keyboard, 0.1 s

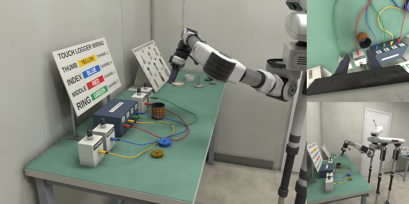R 86 382 1313, -35 94 -3, -30 -14 -94, 51. Base. Camera 563, 0 35 94, 100 1 0

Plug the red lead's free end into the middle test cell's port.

esc
